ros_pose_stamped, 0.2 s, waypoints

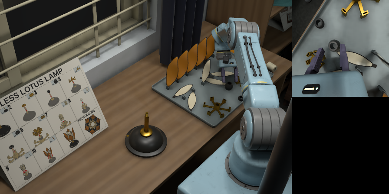R 434 -420 48, -47 40 -79, 64 77 0, 43. Base. Camera -205 781 1139, 50 -54 -67, -73 -69 2
pose: {position: {x: 0.4336, y: -0.4203, z: 0.0475}, orientation: {x: -0.323, y: -0.888, z: -0.112, w: 0.308}}
gripper: {position: 0.0433}
base: {forward: 0.0000, left: 0.0000, turn_left: 0.000}

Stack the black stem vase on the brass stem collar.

pose: {position: {x: 0.4289, y: -0.4159, z: 0.0340}, orientation: {x: -0.323, y: -0.888, z: -0.112, w: 0.307}}
